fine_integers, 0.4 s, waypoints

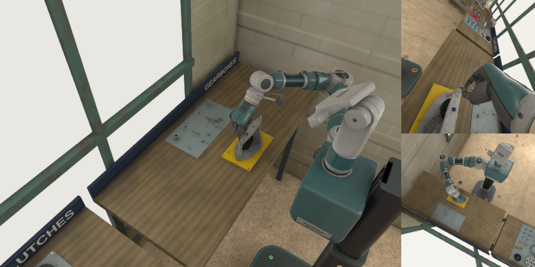R 414 -162 169, 0 0 -100, 17 99 0, 2, tips 16 36 124, 16 61 125, 7 45 62, -10 43 56, -22 42 51. Base. Camera 64 644 1091, 39 -56 -73, -82 -57 0
41414,-16237,16897,2679,31275,47,218,1554,3582,12406,1624,6078,12541,666,4522,6230,-1006,4311,5553,-2206,4226,5060,0,0,0

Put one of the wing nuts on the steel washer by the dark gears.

41249,-16350,16297,2696,31335,6,0,1702,4720,12050,1765,4986,12204,665,4526,6224,-1038,4255,5566,-2169,4225,5052,4,2,7
